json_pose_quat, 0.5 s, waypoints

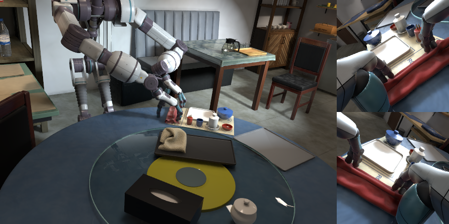R 736 223 25, -8 7 -99, 57 82 1, 94, tips 21 0 153, 30 115 155, 6 113 154. L 609 327 24, 7 -5 -100, -74 -68 -2, 92, tips 21 0 153, 30 -115 155, 6 -110 154. Base. Camera 2048 -607 794, -76 48 -43, 49 86 9
{"right": {"position": [0.736, 0.223, 0.025], "rotation": [0.046, -0.301, -0.952, -0.020], "gripper": 0.094, "thumb": [0.021, 0.000, 0.153], "index": [0.030, 0.115, 0.155], "middle": [0.006, 0.113, 0.154]}, "left": {"position": [0.609, 0.327, 0.024], "rotation": [0.007, 0.915, -0.402, 0.041], "gripper": 0.092, "thumb": [0.021, 0.000, 0.153], "index": [0.030, -0.115, 0.155], "middle": [0.006, -0.110, 0.154]}, "base": [0.000, 0.000, 0.000]}

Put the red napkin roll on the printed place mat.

{"right": {"position": [0.747, 0.235, 0.019], "rotation": [0.050, -0.301, -0.952, -0.014], "gripper": 0.099, "middle": [0.006, 0.124, 0.155]}, "left": {"position": [0.621, 0.341, 0.018], "rotation": [0.016, 0.915, -0.401, 0.040], "gripper": 0.101, "thumb": [0.021, -0.001, 0.153], "middle": [0.005, -0.128, 0.154]}}
